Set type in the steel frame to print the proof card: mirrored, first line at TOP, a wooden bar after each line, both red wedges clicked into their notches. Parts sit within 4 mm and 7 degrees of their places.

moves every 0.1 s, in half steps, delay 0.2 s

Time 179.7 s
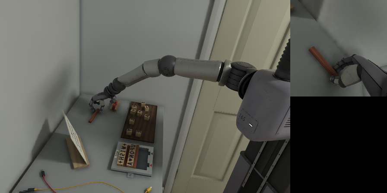C529 R459670506495600501401495516020t513523605i520556605m505556605r492534556e537584474

Rt500505500i500496500m500496500
R501498498i500495500m500495500
Rt500506500i500495500m500495500
Rt500505500i500495500m500495500
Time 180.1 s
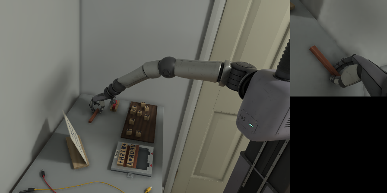C529 R459671506495600501401495516019t513524605i520555605m505555605r492534556e537585474

Rt500501500i500494500m500495500
Rt500504499i500498499m500499499
Rt501508497i499497498m500498498r500500498
Rt501512496m500497498
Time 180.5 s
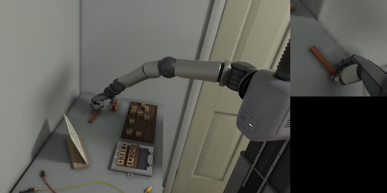C529 R459671506495600501401495516010t513527605i520550606m505550606r492534556e537585474

Rt501510497r500500497
R501490498i499495498m499495498
R503480499i499495499r500500498
R503464499r500500498
